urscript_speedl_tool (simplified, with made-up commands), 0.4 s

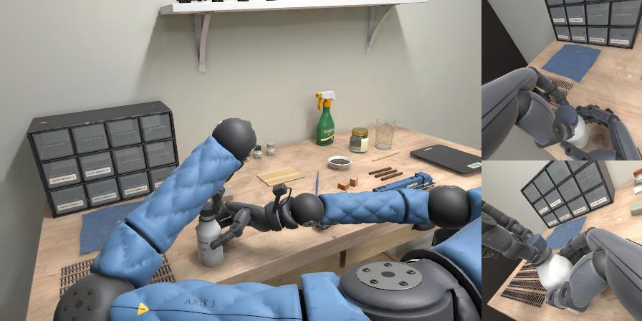R -91 429 607, -81 34 -48, -51 0 86, 46, tips 16 12 123, 26 74 125, 6 75 124, -15 74 121. L -94 357 599, 12 94 32, 97 -5 -22, 16, tips 15 -22 123, 25 -64 125, 6 -45 64, -14 -43 57. Camera 498, -2 39 92, 100 5 0

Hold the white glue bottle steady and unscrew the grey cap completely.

right: speedl(in_tool([0.000, 0.000, 0.001, 0.00, 0.00, 0.00]), a=5)
right: rq_move(173)
right: set_thumb([0.000, 0.000, 0.000])
right: set_index([0.000, 0.000, 0.000])
right: set_middle([0.000, 0.000, 0.000])
right: set_ring([0.000, 0.000, 0.000])
left: speedl(in_tool([0.001, 0.001, -0.004, 0.00, 0.00, 0.00]), a=5)
left: rq_move(252)
left: set_thumb([0.000, 0.000, 0.000])
left: set_index([0.000, 0.000, 0.000])
left: set_middle([0.000, 0.000, 0.000])
left: set_ring([0.000, 0.000, 0.000])
